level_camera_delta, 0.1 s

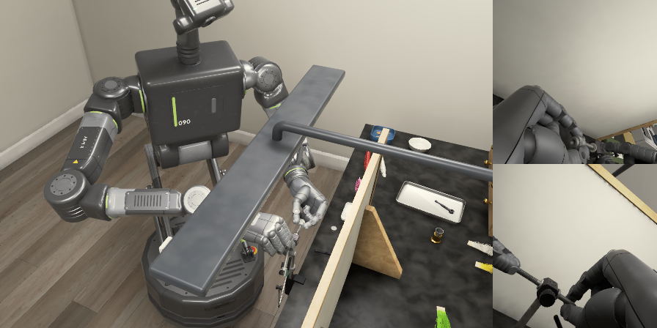R 91 701 591, 59 77 -24, 68 -64 -36, 0, tips 18 40 124, 19 52 125, 7 45 63, -10 43 56, -22 42 51. L 130 695 676, -43 3 -90, -88 -24 41, 2, tips 15 -34 124, 16 -59 125, 7 -44 64, -10 -41 57, -22 -41 52. Camera 1597, 0 61 79, 100 0 0

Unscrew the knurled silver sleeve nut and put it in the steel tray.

R499497501500500500501t502521491i501482491m500500500r501500500l500500500 L503499506505500508498t501488496i502514495m500500499r499499499l500500499
